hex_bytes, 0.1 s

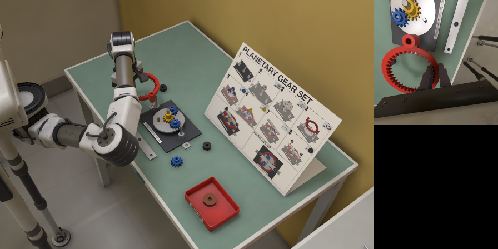R -191 962 966, 0 100 0, -51 0 -86, 16. Base. Camera 1932, 0 76 65, 100 0 0

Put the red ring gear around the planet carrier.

9098417DD800800800FFF800800800
